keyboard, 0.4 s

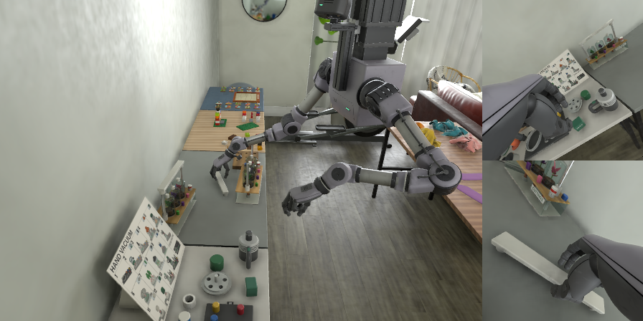R -106 1048 1796, 0 100 0, -96 0 -28, 40, tips 15 19 124, 23 74 125, 5 74 125, -11 41 66, -27 38 59. L 201 770 1075, -17 99 1, 98 17 -5, 23, tips 15 -28 124, 22 -66 125, 5 -66 125, -11 -40 66, -27 -38 60. Base. Camera 1092, 1 46 89, 100 -1 0

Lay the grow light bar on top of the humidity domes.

R> a1 f17 x9 thumb 0 5 0 index 0 -5 0 middle 0 -4 0
